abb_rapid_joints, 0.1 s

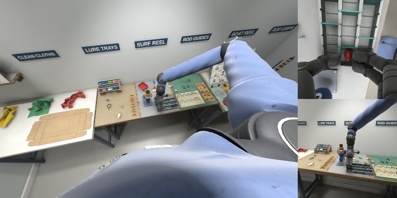R joints 80 42 -123 107 -54 -17 -26, 604 -256 34, -1 0 -100, -100 4 1, 26, tips 0 -26 159, 15 23 160, -15 22 160. Torso joints 915. Head -15 56. Camera 126 -26 936, 53 -14 -83, -26 -97 0
MoveAbsJ [80.2,41.7,-122.8,106.8,-54.1,-17.4,-26.1], vmax, fine, tool0;
g_MoveTo 26.3;
Set_thumb [0.0,-26.4,158.7];
Set_index [15.2,22.7,160.4];
Set_middle [-15.2,22.1,160.0];
Set_torso [915.1];
Set_head [-15.1,56.1];

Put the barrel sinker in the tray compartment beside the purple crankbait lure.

MoveAbsJ [81.9,43.0,-121.4,109.8,-56.7,-17.3,-18.9], vmax, fine, tool0;
g_MoveTo 31.6;
Set_thumb [0.0,-28.2,158.7];
Set_index [15.2,26.4,160.4];
Set_middle [-15.2,25.8,160.0];
Set_torso [916.3];
Set_head [-15.0,56.1];
